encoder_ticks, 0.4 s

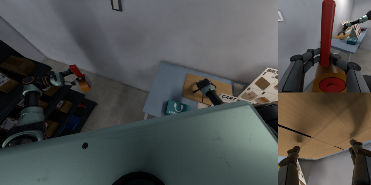R joints -10 39 79 0 -61 -2, 390 -637 45, 18 -60 -78, 97 23 5, 126, tips 0 -75 146, 12 74 147, -12 74 147. L joints 24 33 57 109 -95 -14, 550 299 268, 20 -96 -19, -97 -18 -15, 16, tips 0 17 145, 12 -16 146, -12 -16 146. Torso joints 867. Base. Camera 114 -12 787, 42 -8 -90, -19 -98 0
1936,2496,2950,2050,1354,2022,126,0,-75,146,12,74,147,-12,74,147,2322,2428,2693,3286,972,1884,16,0,17,145,12,-16,146,-12,-16,146,867,0,0,2048

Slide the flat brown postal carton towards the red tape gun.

1971,2457,2874,2013,1404,2011,126,0,-75,146,12,74,147,-12,74,147,2320,2428,2700,3286,974,1890,1,0,-1,136,12,-3,142,-12,-2,141,867,0,0,2048
